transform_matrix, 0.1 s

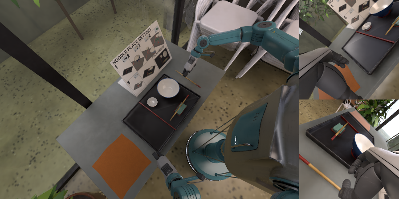R 483 -294 857, 0 0 -100, 28 96 0, 8, tips 18 31 106, 18 63 108, 6 44 74. L 385 291 954, 0 0 -100, -92 38 0, 96, tips 15 12 123, 21 -106 124, 4 -106 125. Base. Camera 417 288 1681, 24 -33 -91, -89 -46 -6
right matrix: -0.961 0.277 0.001 0.483 0.277 0.961 0.005 -0.294 0.000 0.005 -1.000 0.857; gripper: 0.008; thumb: 0.018 0.031 0.106; index: 0.018 0.063 0.108; middle: 0.006 0.044 0.074
left matrix: -0.385 -0.923 0.001 0.385 -0.923 0.385 0.000 0.291 -0.001 -0.001 -1.000 0.954; gripper: 0.096; thumb: 0.015 0.012 0.123; index: 0.021 -0.106 0.124; middle: 0.004 -0.106 0.125
base: 0.000 0.000 0.000

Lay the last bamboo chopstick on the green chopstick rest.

right matrix: -0.960 0.279 0.002 0.483 0.279 0.960 0.002 -0.294 -0.001 0.002 -1.000 0.854; thumb: 0.018 0.030 0.106; middle: 0.006 0.043 0.074
